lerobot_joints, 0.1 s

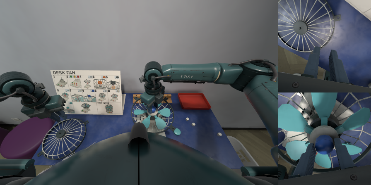R joints 84 26 -93 110 -92 93 -139, 364 -71 983, -10 -10 -99, 69 -72 1, 36. L joints 96 90 -105 130 -95 84 -120, 309 360 991, -1 1 -100, 33 -95 -1, 19. Torso joints 461. Base. Head 0 48. Camera 108 0 1387, 67 0 -74, 0 -100 0
{"right_j1.pos": 84.3, "right_j2.pos": 25.9, "right_j3.pos": -92.6, "right_j4.pos": 110.3, "right_j5.pos": -91.7, "right_j6.pos": 93.3, "right_j7.pos": -139.3, "right_grip.pos": 33, "left_j1.pos": 96.4, "left_j2.pos": 89.5, "left_j3.pos": -104.5, "left_j4.pos": 130.2, "left_j5.pos": -95.2, "left_j6.pos": 84.4, "left_j7.pos": -119.9, "left_grip.pos": 17, "t1.pos": 461.3, "forward.pos": 0.0, "left.pos": 0.0, "turn_left.pos": 0.0, "pan.pos": -0.1, "tilt.pos": 48.1}

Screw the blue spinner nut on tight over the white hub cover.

{"right_j1.pos": 84.3, "right_j2.pos": 25.9, "right_j3.pos": -92.6, "right_j4.pos": 110.3, "right_j5.pos": -91.7, "right_j6.pos": 93.3, "right_j7.pos": -139.2, "right_grip.pos": 39, "left_j1.pos": 96.4, "left_j2.pos": 89.5, "left_j3.pos": -104.5, "left_j4.pos": 130.2, "left_j5.pos": -95.2, "left_j6.pos": 84.4, "left_j7.pos": -119.9, "left_grip.pos": 17, "t1.pos": 461.3, "forward.pos": 0.1, "left.pos": 0.1, "turn_left.pos": 0.0, "pan.pos": -0.2, "tilt.pos": 48.0}
